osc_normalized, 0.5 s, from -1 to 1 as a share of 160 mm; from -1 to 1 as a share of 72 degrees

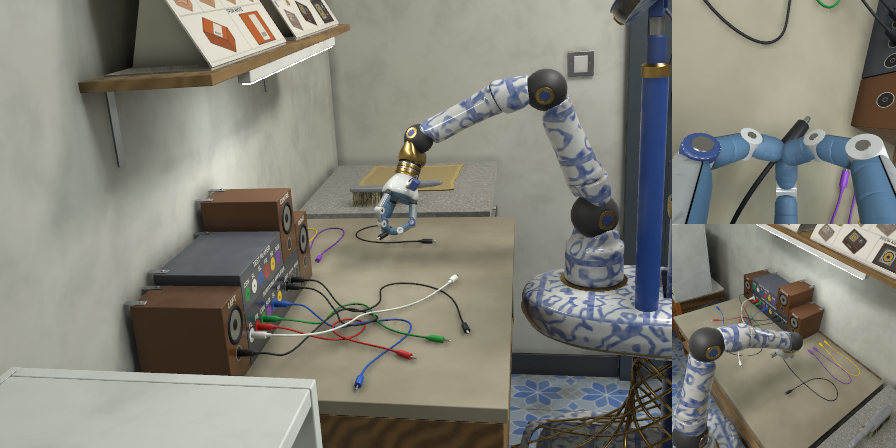R 531 191 84, 22 55 -80, 97 -4 24, 1, tips 0 -9 133, 5 3 130, -7 7 133. Base. Camera -4 1901 687, 35 -89 -30, -94 -34 -8

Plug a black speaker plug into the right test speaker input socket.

[0.197, 0.505, 0.010, 0.032, -0.004, -0.493, 1.00, 0.000, 0.000, 0.000, 0.000, 0.000, 0.000, 0.000, 0.000, 0.000, 0.000, 0.000, 0.000]
